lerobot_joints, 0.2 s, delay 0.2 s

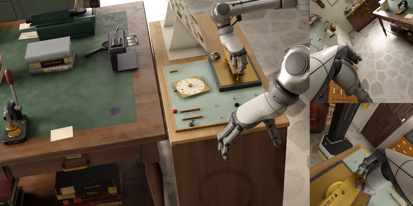R joints 24 75 -22 78 113 -98 -105, 479 -576 100, 0 0 -100, -31 95 0, 17, tips 16 34 134, 26 68 135, 7 67 135, -11 44 67. L joints 73 66 -42 121 70 -96 65, 633 236 435, 0 0 -100, -100 0 0, 104, tips 9 10 133, 25 -112 135, 6 -113 135, -11 -113 131. Torso joints 735. Base. Camera 830 1005 1172, 1 -80 -60, -99 9 -13
{"right_j1.pos": 23.6, "right_j2.pos": 74.6, "right_j3.pos": -22.1, "right_j4.pos": 78.4, "right_j5.pos": 112.7, "right_j6.pos": -98.2, "right_j7.pos": -104.7, "right_grip.pos": 17, "right_thumb_x.pos": 15.8, "right_thumb_y.pos": 33.8, "right_thumb_z.pos": 134.0, "right_index_x.pos": 25.8, "right_index_y.pos": 67.9, "right_index_z.pos": 135.3, "right_middle_x.pos": 6.9, "right_middle_y.pos": 67.1, "right_middle_z.pos": 134.9, "right_ring_x.pos": -11.1, "right_ring_y.pos": 43.8, "right_ring_z.pos": 66.7, "left_j1.pos": 73.3, "left_j2.pos": 65.9, "left_j3.pos": -41.9, "left_j4.pos": 120.8, "left_j5.pos": 69.8, "left_j6.pos": -95.8, "left_j7.pos": 65.0, "left_grip.pos": 100, "left_thumb_x.pos": 8.8, "left_thumb_y.pos": 10.0, "left_thumb_z.pos": 133.1, "left_index_x.pos": 24.9, "left_index_y.pos": -112.4, "left_index_z.pos": 134.8, "left_middle_x.pos": 6.5, "left_middle_y.pos": -112.6, "left_middle_z.pos": 135.3, "left_ring_x.pos": -11.3, "left_ring_y.pos": -113.3, "left_ring_z.pos": 131.3, "t1.pos": 735.4, "forward.pos": 0.0, "left.pos": 0.0, "turn_left.pos": 0.0}

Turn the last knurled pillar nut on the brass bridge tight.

{"right_j1.pos": 20.9, "right_j2.pos": 75.7, "right_j3.pos": -20.4, "right_j4.pos": 79.6, "right_j5.pos": 114.1, "right_j6.pos": -93.6, "right_j7.pos": -99.2, "right_grip.pos": 2, "right_thumb_x.pos": 15.6, "right_thumb_y.pos": 39.8, "right_thumb_z.pos": 132.3, "right_index_x.pos": 25.2, "right_index_y.pos": 64.9, "right_index_z.pos": 134.6, "right_middle_x.pos": 6.8, "right_middle_y.pos": 63.1, "right_middle_z.pos": 133.4, "right_ring_x.pos": -11.1, "right_ring_y.pos": 45.0, "right_ring_z.pos": 61.7, "left_j1.pos": 73.3, "left_j2.pos": 65.9, "left_j3.pos": -41.9, "left_j4.pos": 120.8, "left_j5.pos": 69.8, "left_j6.pos": -95.9, "left_j7.pos": 65.0, "left_grip.pos": 100, "left_thumb_x.pos": 8.8, "left_thumb_y.pos": 10.0, "left_thumb_z.pos": 133.1, "left_index_x.pos": 24.9, "left_index_y.pos": -112.4, "left_index_z.pos": 134.8, "left_middle_x.pos": 6.5, "left_middle_y.pos": -112.6, "left_middle_z.pos": 135.3, "left_ring_x.pos": -11.3, "left_ring_y.pos": -113.3, "left_ring_z.pos": 131.3, "t1.pos": 735.4, "forward.pos": 0.0, "left.pos": 0.0, "turn_left.pos": 0.0}
